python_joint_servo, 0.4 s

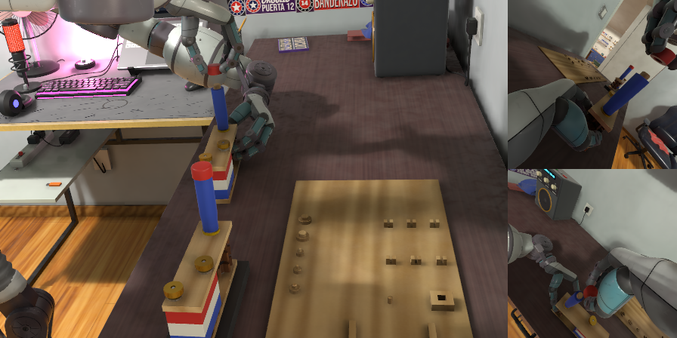R joints 97 15 -98 112 46 -85 94, 572 180 244, 0 0 -100, 99 14 0, 22, tips 21 35 153, 34 78 154, 8 77 154. L joints 54 45 -67 65 142 -74 -34, 580 199 44, -69 -62 -38, -67 74 1, 37, tips 21 -29 153, 29 -85 154, 6 -87 154. Torso joints 548. Base. Camera 666 -1069 634, -2 89 -46, 100 -2 -10
right.servo_j([1.693, 0.255, -1.702, 1.962, 0.794, -1.481, 1.644])
right.gripper.move(0.022)
right.move_thumb(0.021, 0.035, 0.153)
right.move_index(0.034, 0.078, 0.154)
right.move_middle(0.008, 0.077, 0.154)
left.servo_j([0.943, 0.782, -1.162, 1.142, 2.477, -1.292, -0.591])
left.gripper.move(0.037)
left.move_thumb(0.021, -0.029, 0.153)
left.move_index(0.029, -0.085, 0.154)
left.move_middle(0.006, -0.087, 0.154)
torso.move(0.548)
base.move(0.000, 0.000, 0.000)

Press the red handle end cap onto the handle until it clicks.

right.servo_j([1.669, 0.227, -1.725, 1.941, 0.761, -1.480, 1.667])
right.gripper.move(0.007)
right.move_thumb(0.024, 0.060, 0.145)
right.move_index(0.032, 0.065, 0.151)
right.move_middle(0.008, 0.066, 0.149)
left.servo_j([0.943, 0.785, -1.162, 1.145, 2.475, -1.290, -0.593])
left.gripper.move(0.022)
left.move_thumb(0.023, -0.053, 0.147)
left.move_index(0.029, -0.071, 0.150)
left.move_middle(0.006, -0.077, 0.150)
